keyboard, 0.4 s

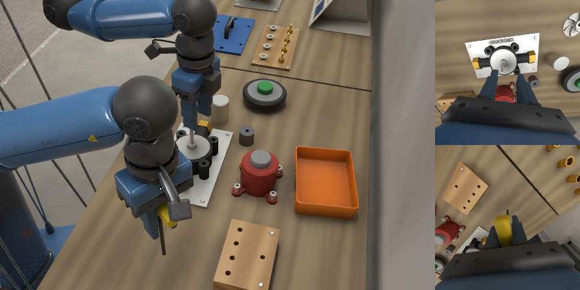R -78 552 400, 0 100 0, -79 0 -61, 22. L -32 580 683, 0 100 0, 54 0 84, 40. Base. Camera 711, 1 70 72, 100 -2 0

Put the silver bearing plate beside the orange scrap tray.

R> x22 L> a10 f31 s5 e1
